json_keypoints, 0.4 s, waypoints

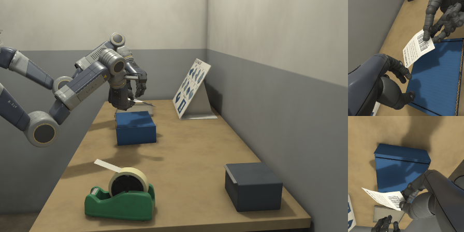R 582 71 164, 51 82 -27, -30 -12 -94, 0, tips 15 40 124, 23 50 125, 6 52 125, -11 42 56, -22 41 51. L 617 192 167, -3 5 -100, -59 80 6, 24, tips 15 -28 124, 23 -66 126, 6 -66 126, -10 -40 66, -21 -39 59. Base. Camera 384 -1073 422, 30 92 -27, 95 -31 -1
{"right": {"points": [521.7, -27.2, 196.1, 585.5, 72.3, 173.4, 579.4, 69.9, 154.5], "thumb": [14.6, 40.5, 123.7], "index": [23.3, 50.1, 125.4], "middle": [5.7, 52.4, 125.1], "ring": [-10.5, 42.4, 56.2], "little": [-21.8, 41.4, 51.3]}, "left": {"points": [621.4, 186.0, 286.9, 604.5, 209.1, 168.4, 630.4, 174.1, 165.9], "thumb": [15.3, -27.6, 124.2], "index": [23.5, -66.5, 125.7], "middle": [6.0, -65.8, 125.5], "ring": [-9.7, -40.5, 66.1], "little": [-21.4, -39.1, 59.3]}, "base": [0.0, 0.0, 0.000]}

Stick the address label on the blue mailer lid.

{"right": {"points": [520.8, -23.7, 196.6, 584.6, 75.8, 173.4, 578.5, 73.3, 154.5], "thumb": [16.0, 53.4, 119.0], "index": [22.0, 42.5, 121.7], "middle": [5.7, 46.2, 122.1], "ring": [-10.7, 42.7, 55.8], "little": [-21.0, 40.5, 52.1]}, "left": {"points": [620.6, 189.8, 286.6, 603.8, 212.4, 168.0, 629.6, 177.5, 165.6], "thumb": [15.4, -27.2, 124.3], "index": [23.2, -65.8, 125.9], "middle": [6.0, -66.0, 125.6], "ring": [-9.7, -40.5, 66.2], "little": [-21.2, -39.1, 59.4]}, "base": [-10.9, 86.4, -0.131]}
